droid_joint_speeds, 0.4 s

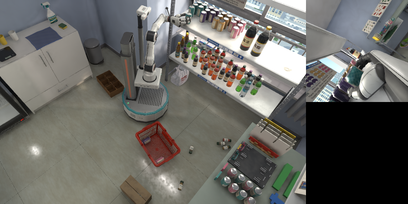R joints -82 4 97 -135 117 153, 413 457 1155, 90 42 11, 41 -91 5, 80, tips 22 15 177, 34 117 178, 9 117 178, -14 58 87, -31 57 78. Torso joints 202. Base. Camera 357 -1594 2333, -9 58 -81, 99 16 1

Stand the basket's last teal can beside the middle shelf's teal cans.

[0.08, -0.45, 0.37, 0.50, -0.91, 0.30, 0.41, 0.000, 0.000, 0.000, -0.002, 0.000, 0.000, 0.000, 0.000, 0.000, 0.000, -0.005, 0.010, 0.002, -0.002, 0.010, 0.000, 0.000, 0.000, 0.000]
